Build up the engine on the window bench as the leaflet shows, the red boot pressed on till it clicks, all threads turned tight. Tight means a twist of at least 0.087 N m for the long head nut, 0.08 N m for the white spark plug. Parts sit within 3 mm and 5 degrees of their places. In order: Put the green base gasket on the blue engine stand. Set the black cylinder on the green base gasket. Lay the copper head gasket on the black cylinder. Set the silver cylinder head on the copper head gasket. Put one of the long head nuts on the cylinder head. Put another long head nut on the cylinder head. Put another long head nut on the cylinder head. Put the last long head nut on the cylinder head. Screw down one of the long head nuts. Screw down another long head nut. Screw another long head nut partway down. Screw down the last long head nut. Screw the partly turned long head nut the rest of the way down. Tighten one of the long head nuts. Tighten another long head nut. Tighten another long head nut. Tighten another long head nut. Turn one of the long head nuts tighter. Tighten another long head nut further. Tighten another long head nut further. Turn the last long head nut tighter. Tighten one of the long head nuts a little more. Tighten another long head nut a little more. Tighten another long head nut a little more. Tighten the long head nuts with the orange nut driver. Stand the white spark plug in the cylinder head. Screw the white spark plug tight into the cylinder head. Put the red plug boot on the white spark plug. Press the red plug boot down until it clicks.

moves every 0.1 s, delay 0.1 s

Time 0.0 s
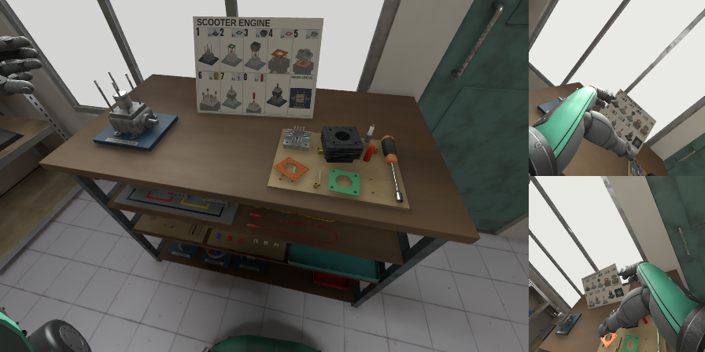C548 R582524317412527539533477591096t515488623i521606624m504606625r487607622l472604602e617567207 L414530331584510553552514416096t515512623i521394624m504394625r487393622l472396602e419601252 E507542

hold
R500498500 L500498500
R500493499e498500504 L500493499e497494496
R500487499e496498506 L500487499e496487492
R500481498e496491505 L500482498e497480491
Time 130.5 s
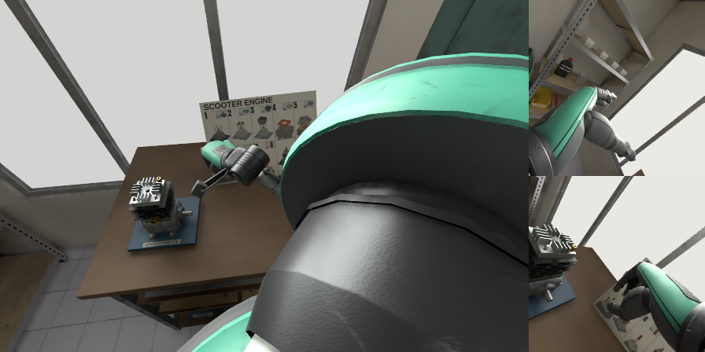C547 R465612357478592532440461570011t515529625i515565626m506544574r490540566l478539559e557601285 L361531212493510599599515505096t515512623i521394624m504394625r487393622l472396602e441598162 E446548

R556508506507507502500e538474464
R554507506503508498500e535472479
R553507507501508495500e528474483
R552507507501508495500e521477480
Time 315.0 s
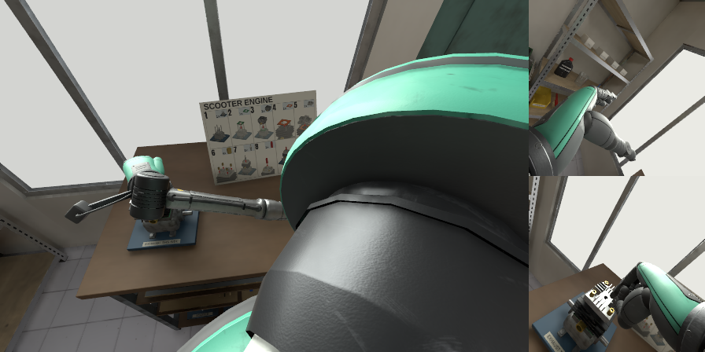C547 R423607337471592524447463576000t521544580i517548625m506544575r490540566l478539560e530599314 L361531212493510599599515505096t515512623i521394624m504394625r487393622l472396602e441598162 E446548

R486499501502452492500
R486501501502454493500
R486502502501457494500
R487504503501459494500
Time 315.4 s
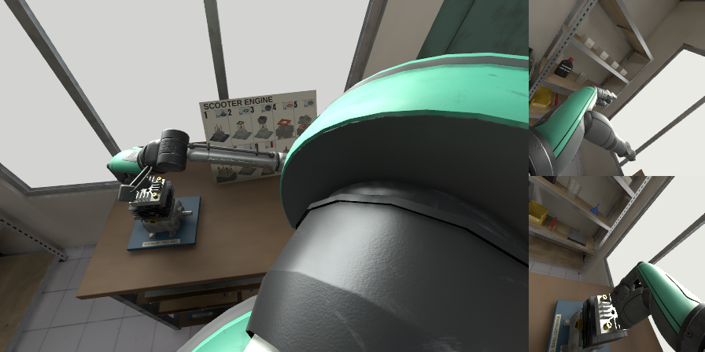C547 R417607337471596506407471523000t521544580i517548625m506544575r490540566l478539560e537583333 L361531212493510599599515505096t515512623i521394624m504394625r487393622l472396602e441598162 E446548

R488506504501459494500e475478517
R490507503501467495500
R494507500500482498500
R498509500
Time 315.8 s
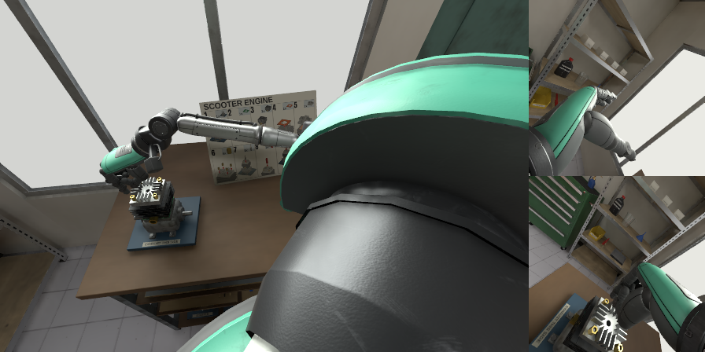C547 R413610337479598494406479473000t521544580i517548625m506544575r490540566l478539560e529574341 L361531212493510599599515505096t515512623i521394624m504394625r487393622l472396602e441598162 E446548

R500509500
R501509500
R501509500
R500510500
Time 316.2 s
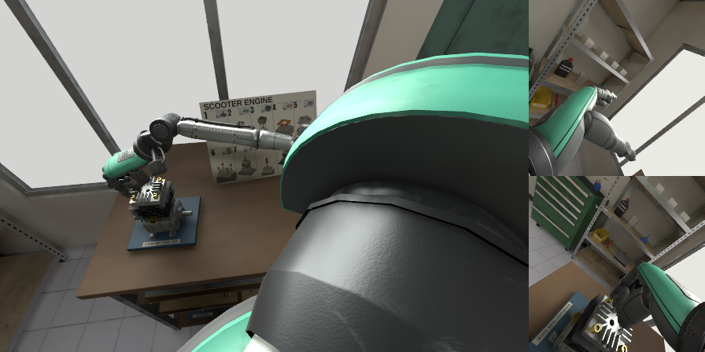C547 R413614337479598494407478471000t521544580i517548625m506544575r490540566l478539560e527575340 L361531212493510599599515505096t515512623i521394624m504394625r487393622l472396602e441598162 E446548

R500513500i500499500
R501512500500503500500i500496499
R502505501500509500500
R503503500499516499500i500496499
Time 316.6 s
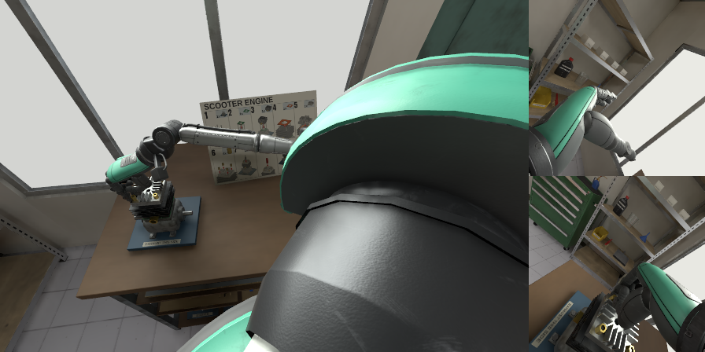C547 R412617337478597494406478475000t521544580i517550625m506544575r490540566l478539560e528576339 L361531212493510599599514505096t515512623i521394624m504394625r487393622l472396602e442598162 E446548

R503503500499524499500
R503503500500529500500i501495498
R503503500500531500500i501494498
R503503500499531499500i501495498
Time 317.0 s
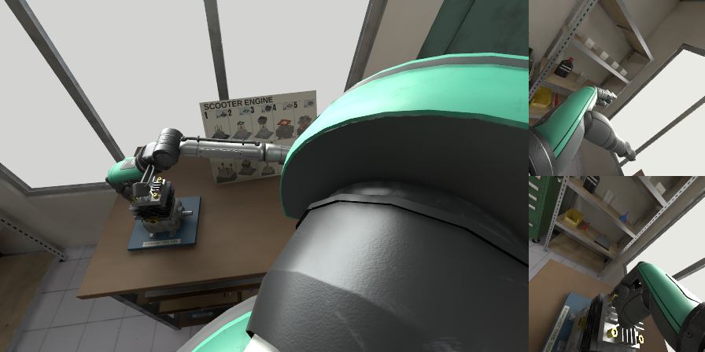C547 R413617337478598502403478509000t521544580i517551625m506544575r490540566l478539560e531579337 L361531212493510599599515505096t515512623i521394624m504394625r487393622l472396602e441598162 E446548

R503503501499532499500i500496499
R503503501500532500500i501494498
R503503501500532499500
R503504502500532499500i501492497
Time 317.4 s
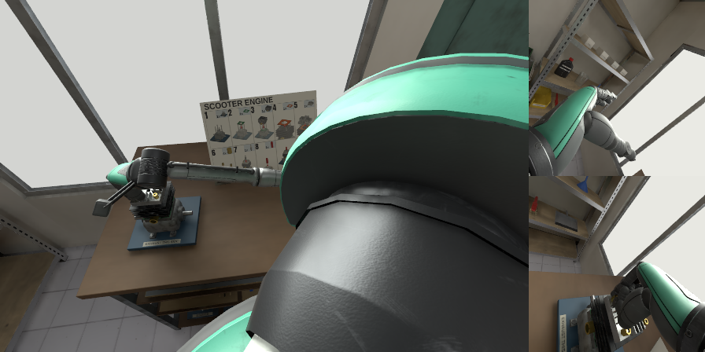C547 R413617337480597511417478551000t521544580i517553626m506544575r490540566l478539560e528588329 L361531212493510599599514505096t515512623i521394624m504394625r487393622l472396602e442598163 E446548

R504504502500533499500
R505505502500533498500i501491497e471510478
R506505503499533498500i501490497e470506480
R508502503499527498500i501489496
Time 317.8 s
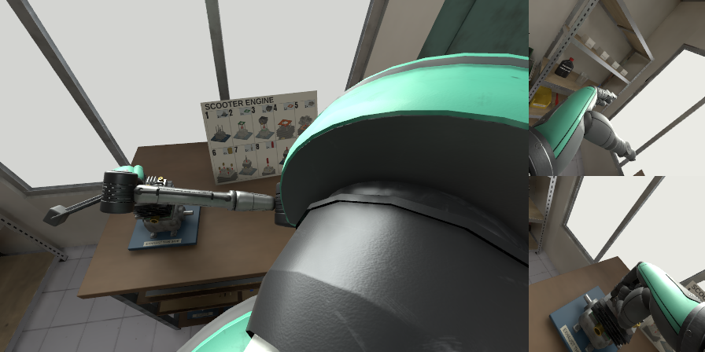C547 R413617337487597518449478583000t521544580i517553626m506544575r490540566l478539560e517595319 L361532212493510599599514505096t515512623i521394624m504394625r487393622l472396602e442598163 E446548

R509495503500515498500i501489496
R510489504i501487495
R511484504i501488496
R508483501
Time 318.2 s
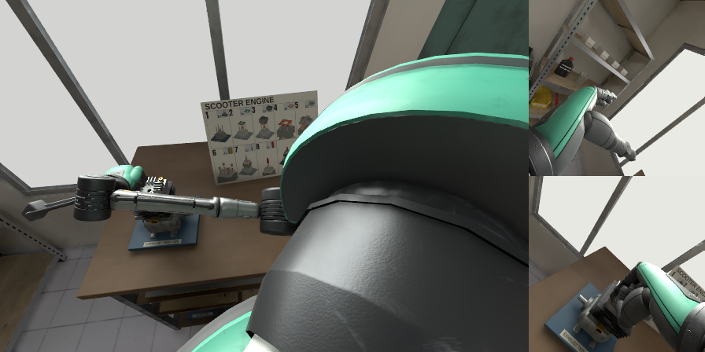C547 R413614337492598520464478591000t521544580i518547624m506544575r490540566l478539560e510595314 L361532212493510599599514505096t515512623i521394624m504394625r487393622l472396602e443598162 E446548

R506487500i500495498
R501489500i499501500
R498495500500500500500i499503501
Ri499504502
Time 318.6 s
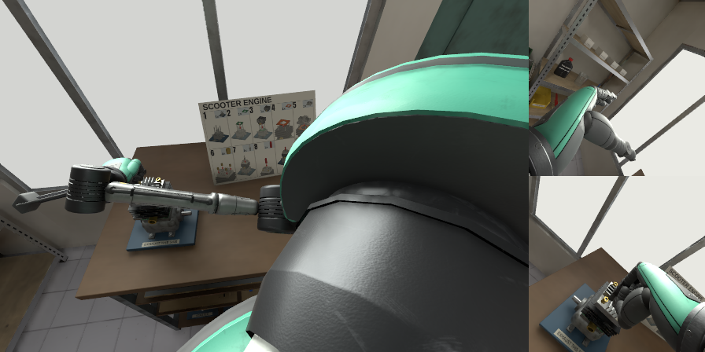C547 R414609337492598520465478591000t521544580i518542622m506544575r490540566l478539560e507594315 L361531212493510599599515505096t515512623i521394624m504394625r487393622l472396602e441598162 E446548

Ri499504502
hold
hold
Ri500501500
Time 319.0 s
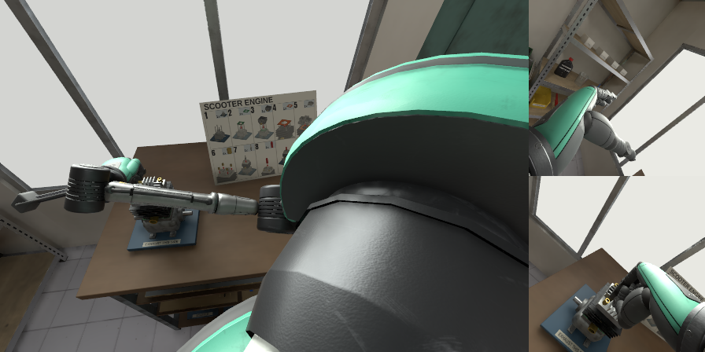C547 R414609337492598520465478591000t521544580i517547624m506544575r490540566l478539560e507594315 L361531212493510599599515505096t515512623i521394624m504394625r487393622l472396602e441598162 E446548

R501499500
R501499499
R501499500i500499500
Ri500498500
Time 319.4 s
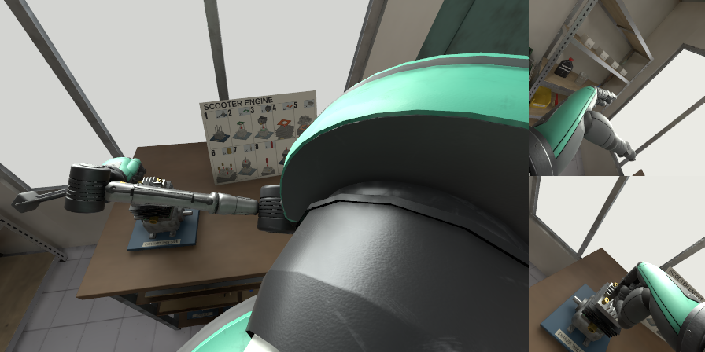C547 R414609337492598520465478591000t521544580i517548624m506544575r490540566l478539560e508594315 L361531212493510599599515505096t515512623i521394624m504394625r487393622l472396602e442598162 E446548

Ri500499500
Ri500501500
R504498505500487500500
R510494513500467500500
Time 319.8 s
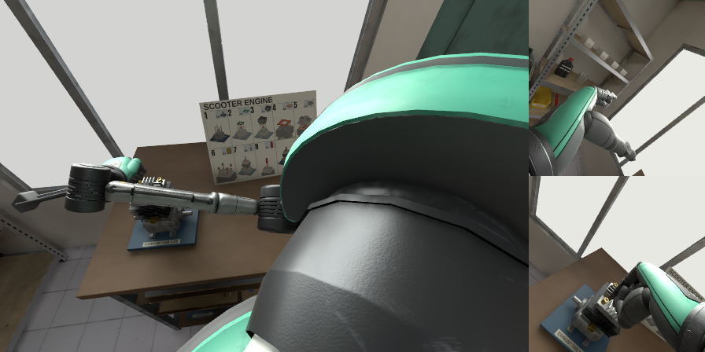C547 R414609337492598520463478590000t521544580i517546624m506544575r490540566l478539560e508594315 L361531212493510599599515505096t515512623i521394624m504394625r487393622l472396602e441598162 E446548

R515492519501454500500e561484539
R517493520501450501500i500502501e562472542
R515496518500452501500
R512498516500455501500
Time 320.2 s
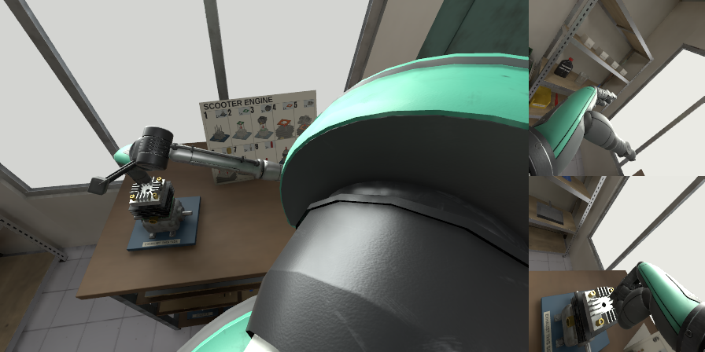C547 R420607344482598511415479548000t521544580i518546624m506544575r490540566l478539560e529588329 L361531212493510599599515505096t515512623i521394624m504394625r487393622l472396602e441598162 E446548

R510501516500459501500
R510504517500461501500
R510506518500462501500e496487509
R508507514500470501500e489498503
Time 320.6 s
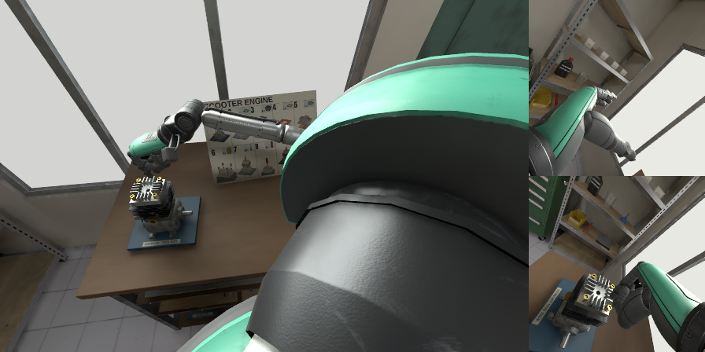C547 R425609351480598499403480491000t521544580i518548625m506544575r490540566l478539560e540574340 L361531212493510599599515505096t515512623i521394624m504394625r487393622l472396602e441598162 E446548

R504508506499485502500
R501509501
R500508500500500500500
R500508500
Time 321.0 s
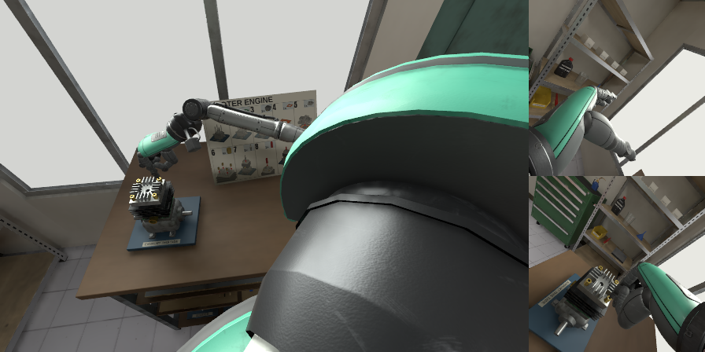C547 R426612353478597493407477472000t521544580i518548625m506544575r490540566l478539560e537574340 L361531212493510599599515505096t515512623i521394624m504394625r487393622l472396602e441598162 E446548

R500510500
R500512500
R501516500i499501500
R501518500500503498500
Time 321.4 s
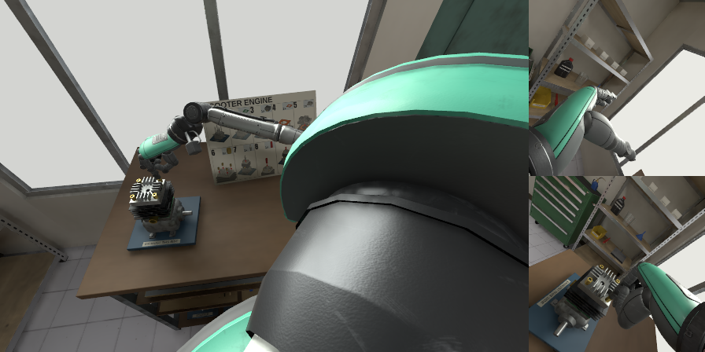C547 R425614353477597494407476472000t521544580i518546624m506544575r490540566l478539560e537575340 L361531212493510599599515505096t515512623i521394624m504394625r487393622l472396602e441598163 E446548

R501518500500509498500i499502501
R502518500499517497500
R502518499499525497500
R502518499499529498500i499504501
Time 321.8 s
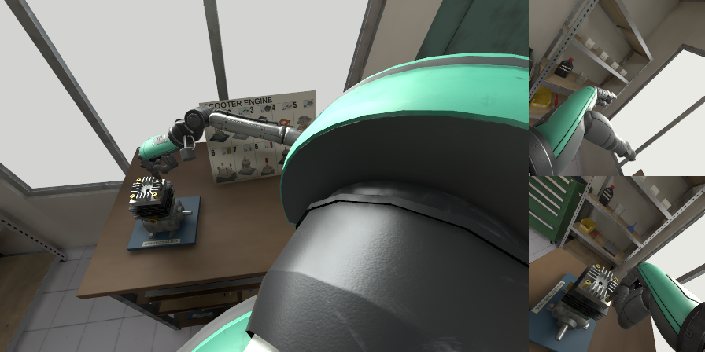C547 R425614354476597498403476490000t521544580i518546624m506544575r490540566l478539560e539575340 L361531212493510599599515505096t515512623i521394624m504394625r487393622l472396602e441598163 E446548

R502518498498530498500i499503501
R502518498498530498500i499502501
R502519498498531498500
R501519499498532498500i499503501
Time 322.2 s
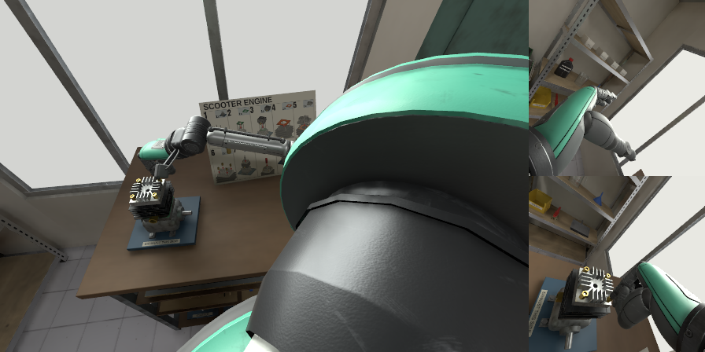C547 R426614353477597508408476532000t521544580i517547624m506544575r490540566l478539560e543579336 L361531212493510599599515505096t515512623i521394624m504394625r487393622l472396602e441598163 E446548

R501519499498532498500i499503501
R501519499497532497500
R501519500497532497500
R501519501498532497500
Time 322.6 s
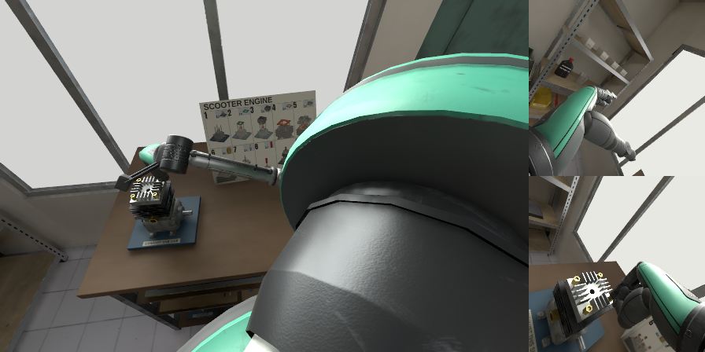C547 R426614353482597517433476570000t521544580i517549625m506544575r490540566l478539560e536591326 L361531212493510599599515505096t515512623i521394624m504394625r487393622l472396602e441598164 E446548

R501519501498532498500
R501515502498525498500
R502508502
R503501503498503498500i500501500
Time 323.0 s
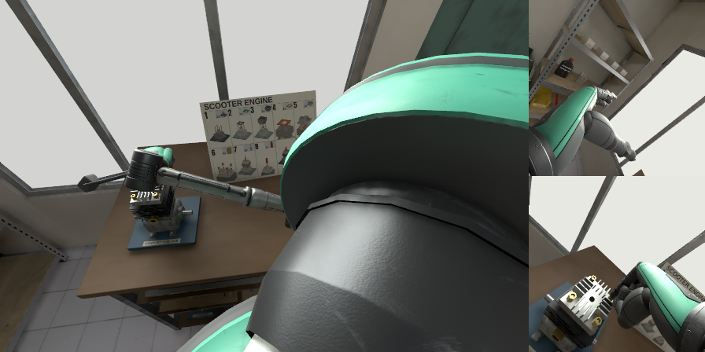C547 R426613353490597522464476590000t521544580i517549625m506544575r490540566l478539560e523597317 L361531212493510599599515505096t515512623i521394624m504394625r487393622l472396602e441598163 E446548

R503496503
R503491502499501499500i500499500
R501488500i500498499
R500490499
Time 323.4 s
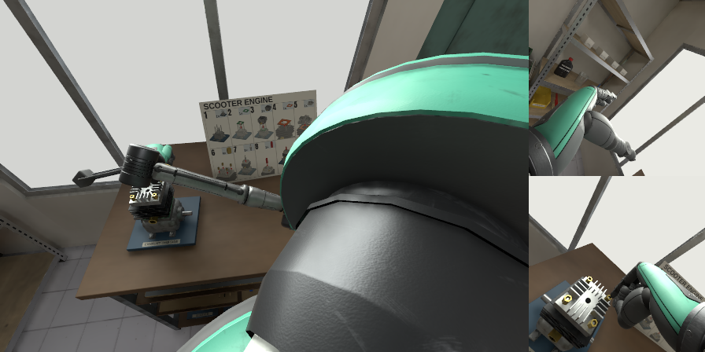C547 R427611352492598520465478591000t521544580i517549625m506544575r490540566l478539560e521597316 L361531212493510599599515505096t515512623i521394624m504394625r487393622l472396602e441598162 E446548

Ri500499500
hold
hold
hold
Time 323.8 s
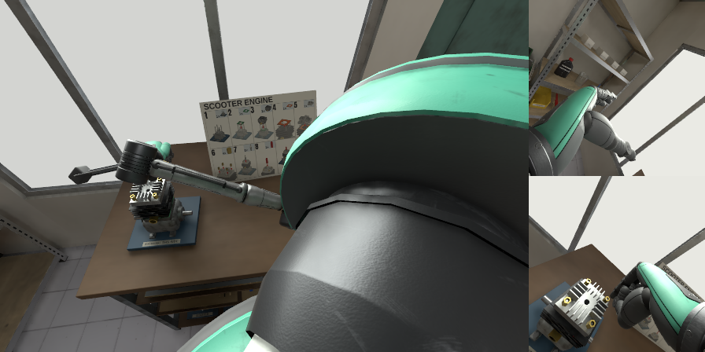C547 R427609352492598520465478591000t521544580i517548625m506544575r490540566l478539560e520596316 L361531212493510599599515505096t515512623i521394624m504394625r487393622l472396602e441598162 E446548

hold
R501499501501483500500e520495511
R501500501501467500500
R502500502501460500500
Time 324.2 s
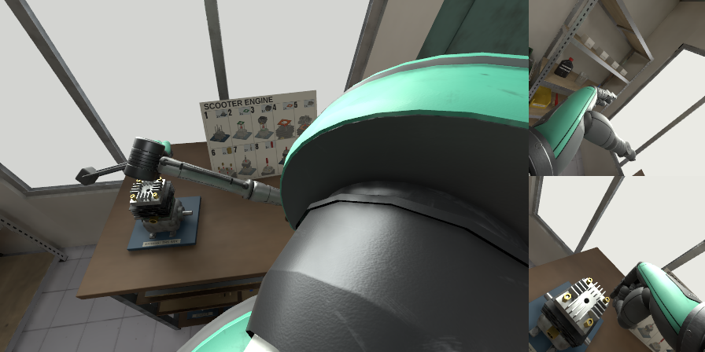C547 R427609352489598519450478584000t521544580i517548625m506544575r490540566l478539560e523596318 L361531212493510599599514505096t515512623i521394624m504394625r487393622l472396602e442598163 E446548

R501500502501462501500
R500504501500476501500
R500508500
R499509499
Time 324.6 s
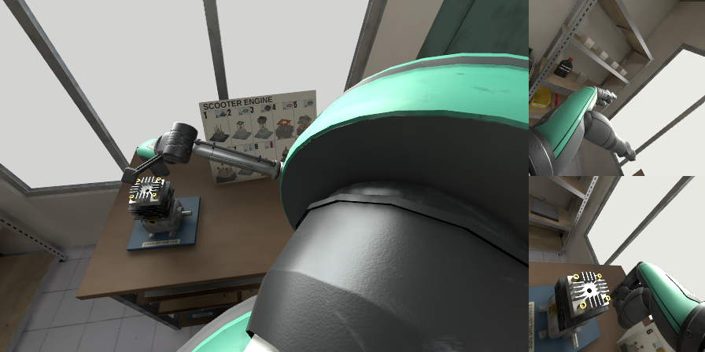C547 R426611352482598513420478556000t521544580i517548625m506544575r490540566l478539560e537590326 L361531212493510599599515505096t515512623i521394624m504394625r487393622l472396602e441598162 E446548

R499508499
R500509500
R501511501
R502515500
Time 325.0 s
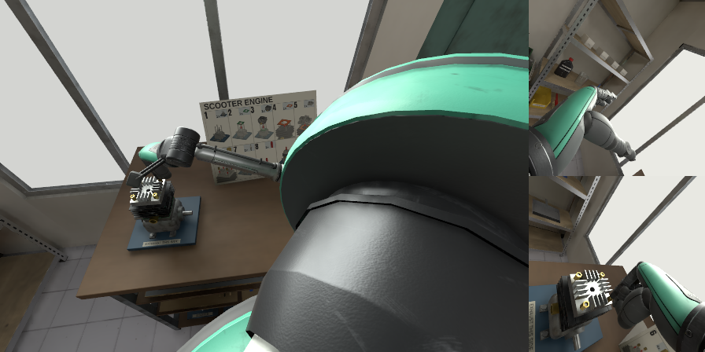C547 R426613353481597513420477555000t521544580i517547624m506544575r490540566l478539560e538590326 L361531212493510599599515505096t515512623i521394624m504394625r487393622l472396602e441598163 E446548

R501519500
R501520501499504498500
R501520500498510497500
R501520500498516497500e488512486
